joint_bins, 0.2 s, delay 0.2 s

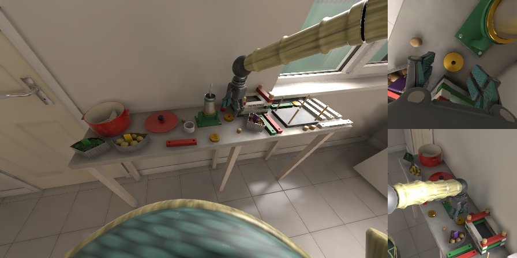R joints 134 18 39 100 -48 -57 96, 750 -64 81, 2 0 -100, 73 68 2, 82. Torso joints 489. Camera 130 17 520, 69 15 -71, 21 -98 0

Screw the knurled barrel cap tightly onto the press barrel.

126 128 128 126 130 127 129 187 128
